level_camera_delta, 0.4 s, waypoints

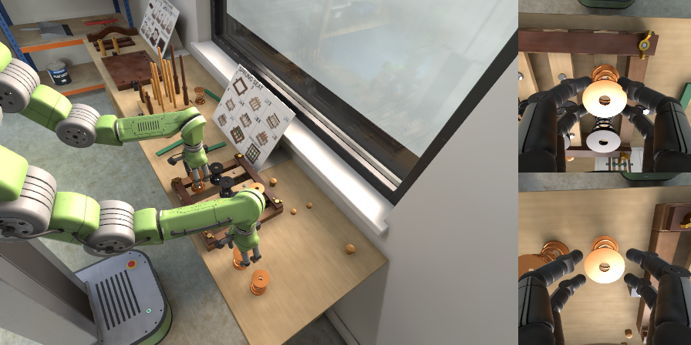R 24 830 393, -1 100 -1, -55 0 84, 53, tips 18 -34 146, 18 35 147, -18 34 146, -18 -35 147. L -153 802 667, 1 100 0, -56 0 83, 30, tips 19 22 146, 18 -23 146, -18 -23 146, -18 24 145. Base. Camera 911, 7 75 66, 100 -9 0

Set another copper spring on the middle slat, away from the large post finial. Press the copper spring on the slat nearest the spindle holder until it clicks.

R500509500500500500486t500508500i500492500m500492500r500508500 L499488500500500500540t499521501i500479501m500480501r500522501 B500500500
